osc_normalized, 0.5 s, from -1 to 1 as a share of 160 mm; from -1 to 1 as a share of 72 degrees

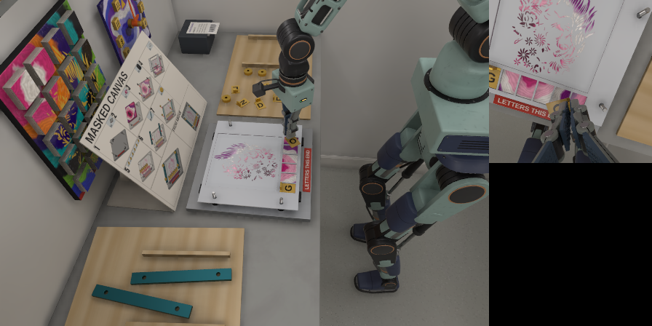R 431 80 99, 0 -4 -100, 55 -83 4, 3. Base. Camera 435 742 799, 12 -61 -78, -99 -11 -6

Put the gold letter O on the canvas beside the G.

[0.074, 0.583, -0.030, -0.032, 0.005, 0.623, 1.00, 0.000, 0.000, 0.000]
